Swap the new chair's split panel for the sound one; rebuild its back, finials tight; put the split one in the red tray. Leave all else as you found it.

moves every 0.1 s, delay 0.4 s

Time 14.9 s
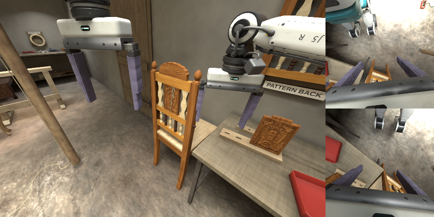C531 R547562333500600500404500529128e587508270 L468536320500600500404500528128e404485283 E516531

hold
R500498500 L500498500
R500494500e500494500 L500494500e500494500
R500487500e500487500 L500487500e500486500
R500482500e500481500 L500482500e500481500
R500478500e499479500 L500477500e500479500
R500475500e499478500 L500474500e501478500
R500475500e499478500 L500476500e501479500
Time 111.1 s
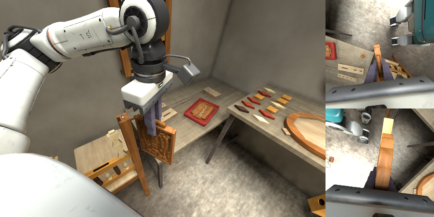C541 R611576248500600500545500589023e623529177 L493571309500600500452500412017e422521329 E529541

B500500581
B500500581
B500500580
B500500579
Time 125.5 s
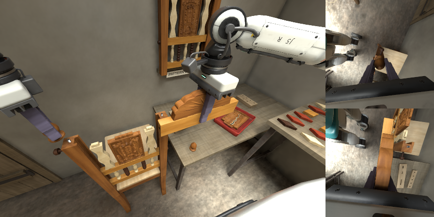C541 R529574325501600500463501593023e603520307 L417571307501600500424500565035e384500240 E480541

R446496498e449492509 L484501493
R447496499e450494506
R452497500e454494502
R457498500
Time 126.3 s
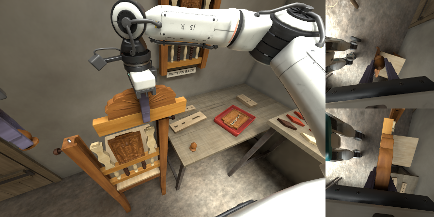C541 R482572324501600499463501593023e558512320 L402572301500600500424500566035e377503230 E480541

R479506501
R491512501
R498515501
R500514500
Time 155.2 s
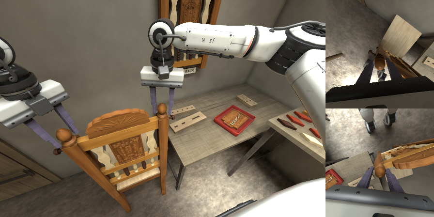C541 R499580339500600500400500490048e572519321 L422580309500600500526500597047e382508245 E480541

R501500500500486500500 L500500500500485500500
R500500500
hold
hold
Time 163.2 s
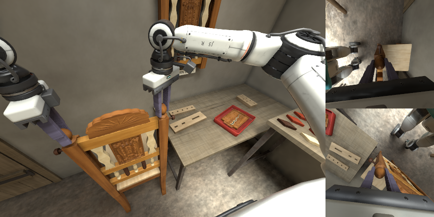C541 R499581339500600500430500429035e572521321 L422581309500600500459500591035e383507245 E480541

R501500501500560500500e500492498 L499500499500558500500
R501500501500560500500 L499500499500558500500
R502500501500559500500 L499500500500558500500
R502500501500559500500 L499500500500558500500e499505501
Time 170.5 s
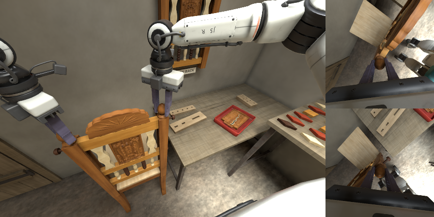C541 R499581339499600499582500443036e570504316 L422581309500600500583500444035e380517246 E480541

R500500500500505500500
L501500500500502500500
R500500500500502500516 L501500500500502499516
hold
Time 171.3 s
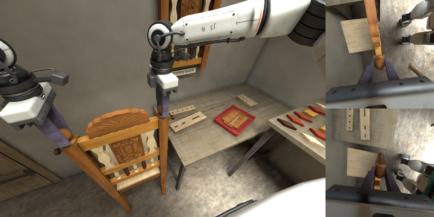C541 R499581339500600500538500408035e569501314 L422581309500600500537500407050e380518247 E480541

R501500500 L499500500
R510500504 L490500496
R522500509 L477500491
R528500511 L471499489
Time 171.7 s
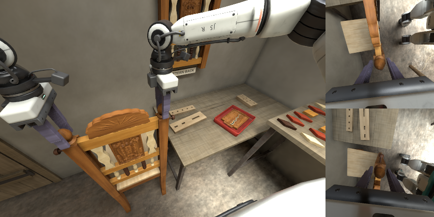C541 R499581339500600500537500407052e569501314 L422581309499600500537500407052e380518247 E480541

R529500511500500500460 L471500488500500500460
R525504510500500500460 L475504489500500500460
R520510508500500500460 L480510492500500500460e493503485
R513519506500500499460 L487518495
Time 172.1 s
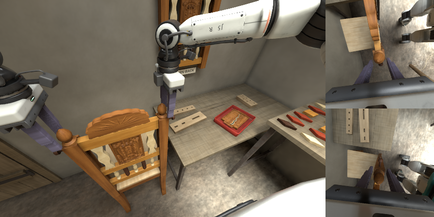C541 R507581343500600500537500407052e576502314 L414581306500600500537500407052e376520241 E480541

R506525503500500499472 L494525498500500500461
R501529501 L497530499
R500530500 L499530500
R500520500 L501520500
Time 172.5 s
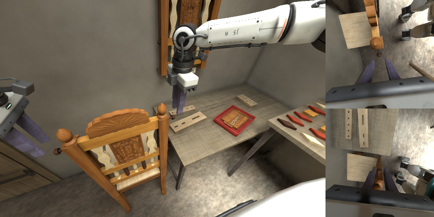C541 R516585346500600500537500407012e582505313 L405585302500600500537500407018e372522234 E480541

R500507500
L500501500
hold
L500500500
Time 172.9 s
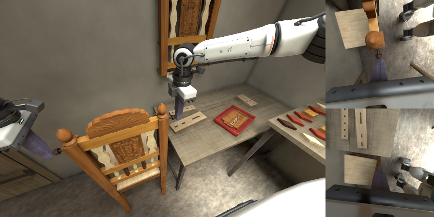C541 R517597346500600500537500407000e582510315 L404597302500600500537500407000e372527234 E480541

R496500499 L503499501
R492500497e493496501 L508499503
R490500496e492495501 L510500504
R489499495 L510501504
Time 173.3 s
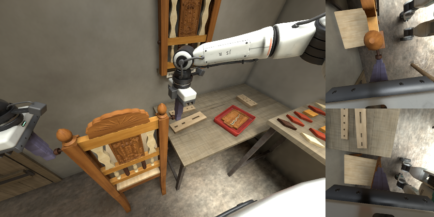C541 R517597346500600500537500407000e582510315 L404597302500600500537500407000e371527234 E480541

R488500495 L511500505
R487500495 L512500505
R487500495 L512500505
R487499495 L512500505
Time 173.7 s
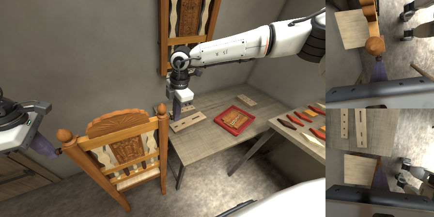C541 R513597345501600500536500407000e579509316 L407597303499600500537500407000e372526237 E480541

R490499496 L509500504
hold
hold
R504494501 L496495497
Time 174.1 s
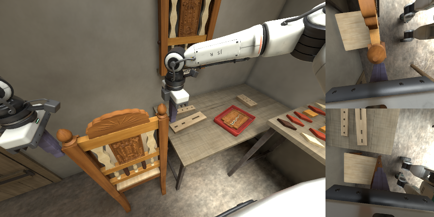C541 R510598344501600500536500407000e575508317 L411597305499600500537500407000e374526240 E480541

R516488503 L485489490
R525481502 L480481484
R524476499500500500540 L484475483500500500540
R519467494500500500540 L490467483499500500540
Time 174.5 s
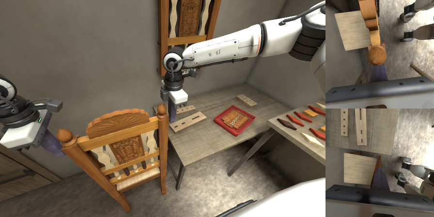C541 R510597343501600500536500407000e575508316 L411597305499600500537500407000e374526240 E480541

R516458489500500500540 L496459481499500500540e498485484
R515454487500500500540 L499454480500500500540e499483484
R515454486499500500540 L499454480500500500540e500486487
R514455486499500499540 L499454480499500500540e501486489
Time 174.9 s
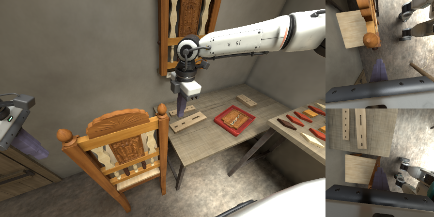C541 R519588344500600500537500407000e585506313 L404588298500600501537501407000e371525232 E480541

R513458487499500499540 L500458481499500500540
R508474492500500500540 L500474489499500500540
R503492498500500500540 L500492497499500500537
R500501501499500499524
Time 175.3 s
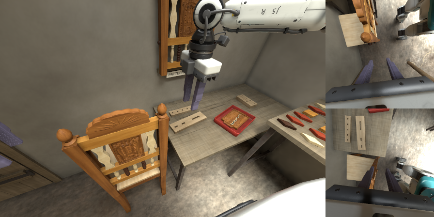C541 R527565337500600500537501407065e594499304 L403565289500600501537501407071e370517223 E480541

hold
hold
hold
hold
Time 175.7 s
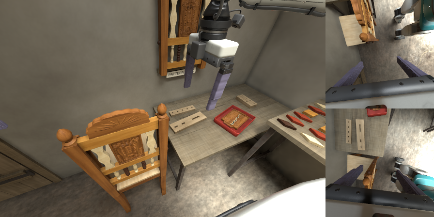C541 R529558335499600500537501407128e596498301 L403558286500600500537500407127e370515222 E480541

hold
hold
hold
hold
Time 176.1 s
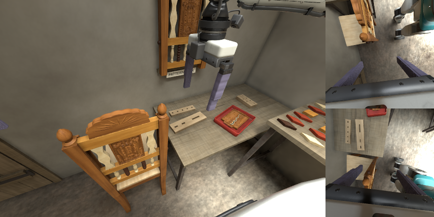C541 R529558335500600500537500407128e596498302 L403558286500600500537500407127e370515222 E480541

hold
hold
hold
hold
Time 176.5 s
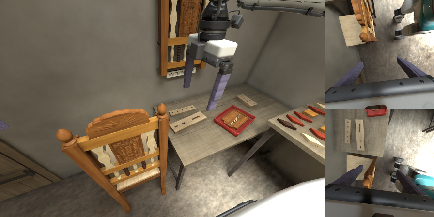C541 R529558335500600500537500407128e596498302 L403558286500600500537500407127e371515222 E480541

hold
hold
hold
hold
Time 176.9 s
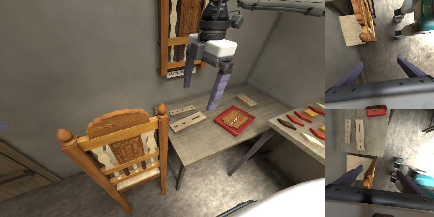C541 R529558335500600500537500407128e596498302 L403558286500600500537500407127e371515222 E480541

done
